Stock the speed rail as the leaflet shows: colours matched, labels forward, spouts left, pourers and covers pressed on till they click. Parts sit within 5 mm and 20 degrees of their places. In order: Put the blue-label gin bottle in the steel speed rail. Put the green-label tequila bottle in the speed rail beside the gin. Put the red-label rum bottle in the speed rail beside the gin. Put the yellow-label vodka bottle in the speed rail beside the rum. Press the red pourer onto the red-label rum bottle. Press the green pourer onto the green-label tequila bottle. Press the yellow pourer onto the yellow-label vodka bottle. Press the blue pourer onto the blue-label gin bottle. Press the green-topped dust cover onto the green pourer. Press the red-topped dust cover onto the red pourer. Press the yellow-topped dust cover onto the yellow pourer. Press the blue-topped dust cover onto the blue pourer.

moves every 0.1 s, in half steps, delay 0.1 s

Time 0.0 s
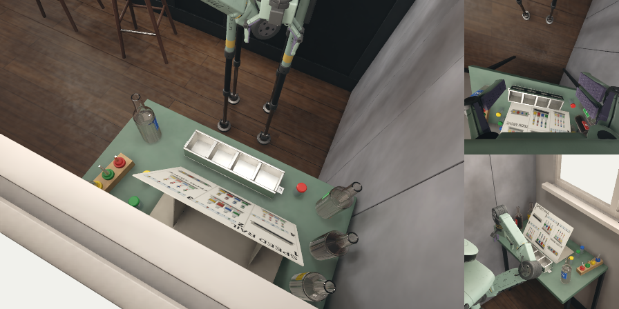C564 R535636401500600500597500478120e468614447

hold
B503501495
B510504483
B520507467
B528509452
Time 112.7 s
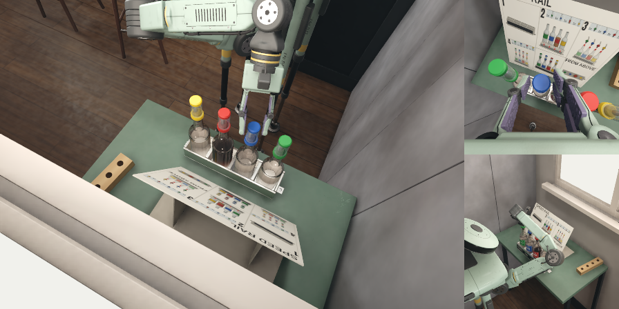C564 R522640336493582443401500512043e451625406

R501482507
R502464516
R505444528
R511430541e518466510
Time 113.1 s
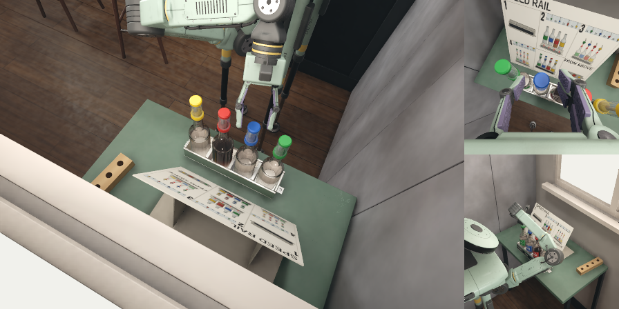C564 R523635339493582443401500512066e451623406

R514432549e518466510
R517442553e517468512
R516456544
R512472529
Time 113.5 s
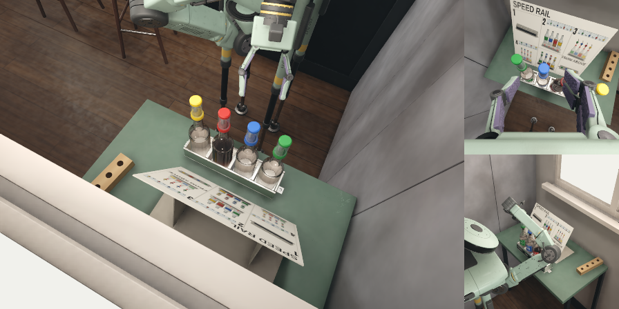C564 R526620350493582443401500512080e456614410

R505486513
hold
hold
hold
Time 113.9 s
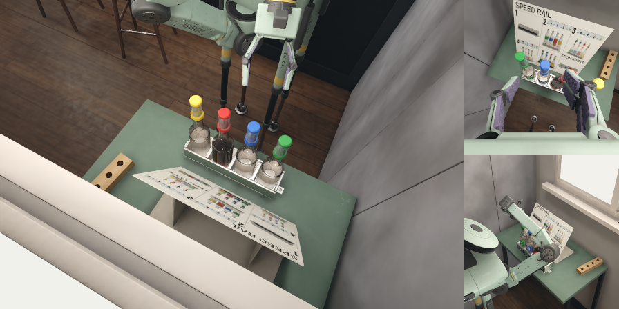C564 R527618352493582443401500512080e457613410

hold
hold
hold
hold
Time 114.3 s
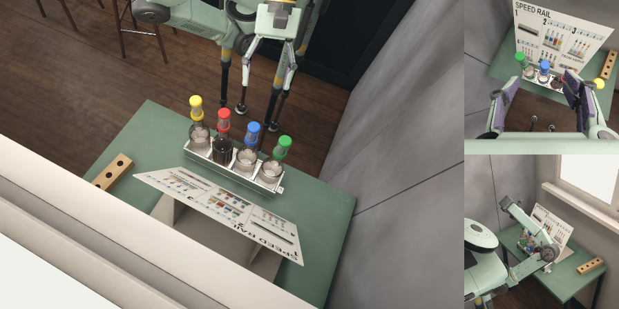C564 R527618352493582443401500512080e457613410

hold
hold
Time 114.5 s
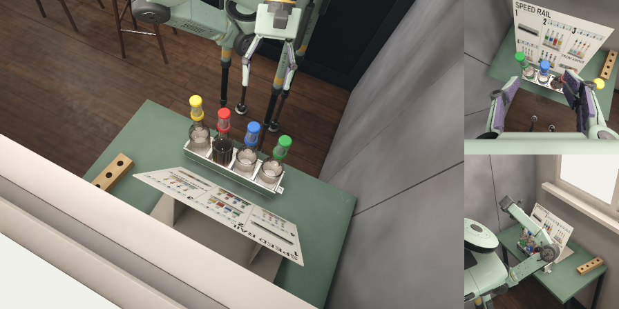C564 R527618352493582443401500512080e457613410

hold
hold
hold
hold
hold
hold
hold
hold
hold
hold
hold
hold
hold
hold
hold
hold
hold
hold
hold
hold
hold
hold
hold
hold
hold
hold
hold
hold
hold
hold
hold
hold
hold
hold
hold
hold
hold
hold
hold
hold
hold
hold
hold
hold
hold
hold
hold
hold
hold
hold
hold
hold
hold
hold
hold
hold
hold
hold
hold
hold
hold
R499500502
hold
R500500500
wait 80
done
